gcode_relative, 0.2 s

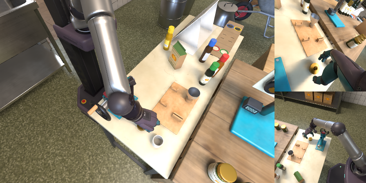R 601 -253 66, -17 -3 -99, 85 49 -16, 60, tips 15 9 125, 24 84 126, 6 84 125, -10 40 66, -22 39 59. Base. Camera 677 -454 649, -26 46 -85, 83 55 4

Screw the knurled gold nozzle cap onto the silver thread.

G91 G1 X0.5 Y-0.7 Z-14.1 A0.4 B0.1 C0.1 S59.5
